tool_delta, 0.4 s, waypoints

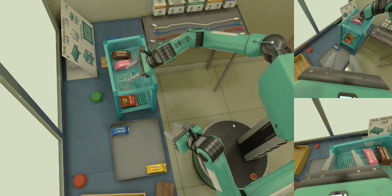R -51 1047 627, -77 61 -15, -19 0 98, 55. L 130 989 330, -52 66 54, 77 9 64, 45. Base. Camera 1433, 3 90 43, 100 -3 0

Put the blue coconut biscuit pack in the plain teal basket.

R496379510497502503500 L500500500 B500500500
